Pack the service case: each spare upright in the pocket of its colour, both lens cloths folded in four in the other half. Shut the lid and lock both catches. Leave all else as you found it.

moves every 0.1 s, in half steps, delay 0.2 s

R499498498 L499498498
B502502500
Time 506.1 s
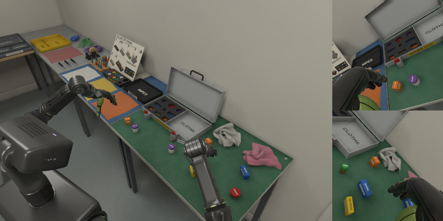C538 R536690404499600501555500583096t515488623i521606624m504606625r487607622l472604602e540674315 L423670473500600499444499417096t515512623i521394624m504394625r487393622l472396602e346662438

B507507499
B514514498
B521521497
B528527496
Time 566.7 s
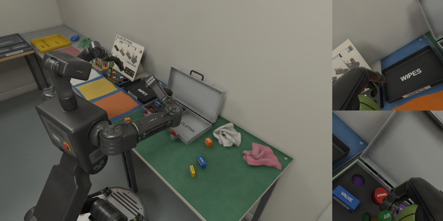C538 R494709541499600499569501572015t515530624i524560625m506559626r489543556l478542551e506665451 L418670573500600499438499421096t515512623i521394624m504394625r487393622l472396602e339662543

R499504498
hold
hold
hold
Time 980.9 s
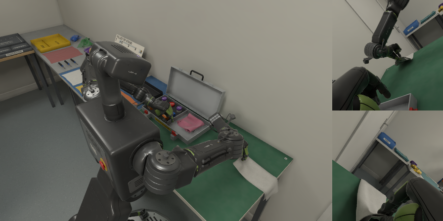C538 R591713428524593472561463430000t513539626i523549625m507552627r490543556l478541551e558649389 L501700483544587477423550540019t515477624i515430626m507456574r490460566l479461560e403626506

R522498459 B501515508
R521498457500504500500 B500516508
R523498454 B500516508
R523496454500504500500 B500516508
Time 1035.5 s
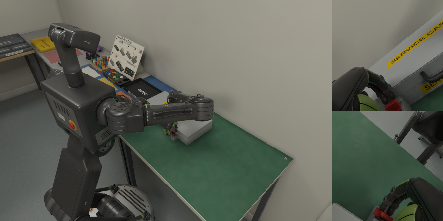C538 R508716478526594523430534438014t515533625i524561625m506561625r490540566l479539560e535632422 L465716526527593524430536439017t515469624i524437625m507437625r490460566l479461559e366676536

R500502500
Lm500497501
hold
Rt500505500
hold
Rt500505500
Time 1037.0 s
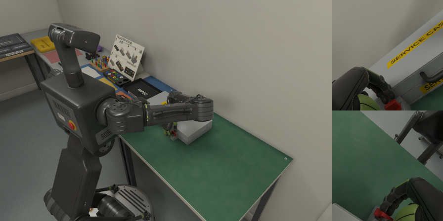C538 R508717478526594523430534438008t515537624i523560625m507560625r490540562l479539556e535632422 L465716526527593524430536439017t515469624i524437625m506437626r490460566l479461559e366676536

Rt501513496
Rt501515495i499494498m500493497r499501498l500500498 Lm500497500
hold
Rt501516494i499493498m499492497r500501498l500501499
R500498500502494499500t502518493m499491496l501501499
R500498500502488499500
R500500500500480500500t502520492i498493497m500490495r500501499l500500499
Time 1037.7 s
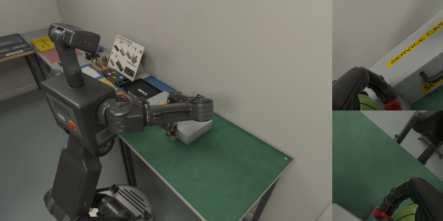C538 R508717478525594523430534437007t515538624i524559625m506560625r490542558l478541553e535632422 L465716526527593524430536439017t515469624i524437625m506437625r490460566l479461559e366676536

R500500500500476500500
R500500500502472499500
R499500498502470499500
R499498498502470499500
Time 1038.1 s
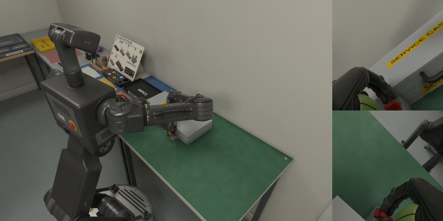C538 R508717478522594525438534429007t515538624i523558624m507560624r490543557l478541552e535632423 L465716526527593524430536439017t515469624i524437625m506437625r490460566l479461559e366676536

R500498500502470499500
R500498500499470498500
R499498498499470498500
R499500498502470499500
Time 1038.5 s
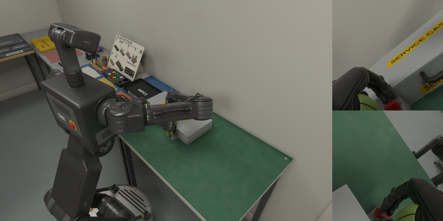C538 R508717478515594531458534416007t515537624i523558624m507560624r490543557l478541552e535632424 L465716526527593524430536439017t515469624i524437625m506437625r490460566l479461559e366676536

R499500498502470499500
R499498498502470499500i500495499m499491496r500500499l500501499
R499498498500470500500
R499500498500472500500
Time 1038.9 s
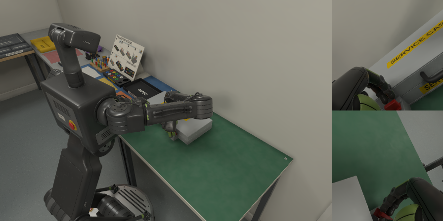C538 R508717478508594533478534409007t515537624i523558624m507560624r490543557l478541552e535632425 L465716526527593524430536439017t515469624i524437625m506437625r490460566l479461559e366676536

R499500498502472499500 Lm500497502
R499500498502470499500e499492504
R499500498500470500500
R499500498500470500500 Lm500497501
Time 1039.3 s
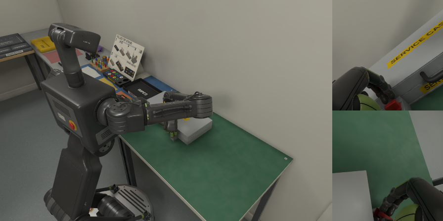C538 R508716478501594535498535406007t516537624i523557624m507559624r490543556l478542551e534631425 L465716526527593524430536439017t515469624i524437625m506437626r490460566l479461559e366676536

R499500498502470499500
R499500498502470499500t500521491
R499500496500470500500
R499500496500470500500
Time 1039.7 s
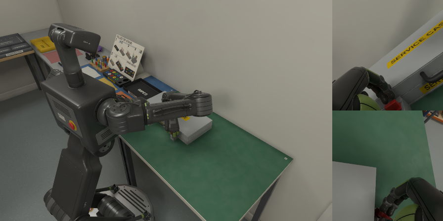C538 R508716478493594534519535408007t516537624i523558624m507559624r490543556l478542551e534629426 L465716526527593524430536439017t515469624i524437625m506437626r490460566l479461559e366676536

R499500496501472502500
R499500496501472502500
R499500496500470500500 Lm500496500
R499500496500470500500
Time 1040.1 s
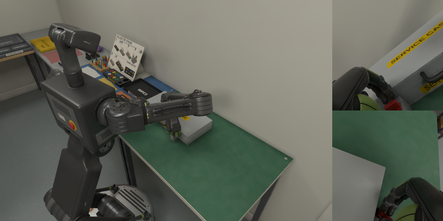C538 R508716478486594531538534414007t516537624i523557624m507559624r490543556l478542551e534629426 L465716526527593524430536439017t515469624i524437625m506437626r490460566l479461559e366676536

R499500496501470502500
R499500496501474502500
R498500494500478500500
R498500494502482499500
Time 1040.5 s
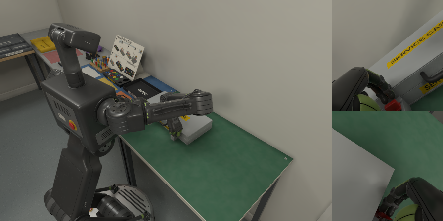C538 R508716479479594528556534425007t516537624i523557624m507559624r490543556l478542551e534628426 L465716526527593524430536439017t515469624i524437625m506437625r490460566l479461559e366676536

R498500494501488502500
R498500494501494502500 Lm501497502
hold
hold
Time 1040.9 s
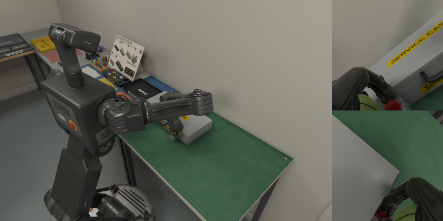C538 R508716479477594525565534432007t516537624i523558624m507559624r490543556l478542551e535628425 L465716526527593524430536439017t515469624i524437625m506437625r490460566l479461559e366676536

Rt499521492i499496499
R499498498500500500500 Lm500497501
hold
hold
hold
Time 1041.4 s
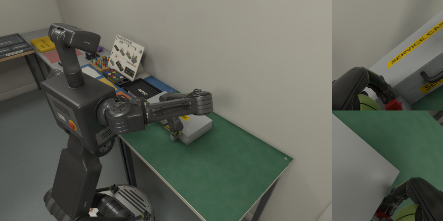C538 R508716479477594525566534433007t516537624i523558625m506559624r490543556l478542551e534627426 L465716526527593524430536439017t515469624i524437625m507437625r490460566l479461559e366676536

R499498498500500500500 Lm500497501
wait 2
Rt498521491 Lm500497501
hold
Rt499511496i500498499m500496498
Rt501500500i501500500m500499500
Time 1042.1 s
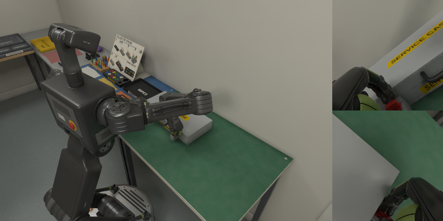C538 R508716479478594524566533432007t516537624i523558625m506559624r490543556l478542551e534627426 L465716526527593524430536439017t515469624i524437625m506437625r490460566l479461559e366676536

Rt500498500i500502500m500502500
Rt500497500i500504500m500504500
Rm500502500
Rm500499500
Ri500499500
hold
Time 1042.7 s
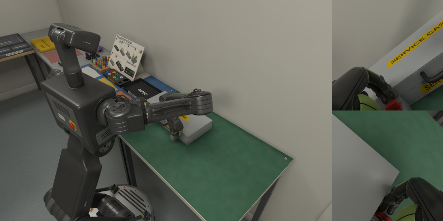C538 R508716479477594525566534432013t516534625i523561625m507562624r490543556l478542551e534627426 L465716526527593524430536439017t515469624i524437625m506437625r490460566l479461559e366676536

hold
Rt499498500i500500501m500501501r500500503l500499501
Ri500501501r500499504l501497503
Rm500501501l501498506
Ri500501500m500501500
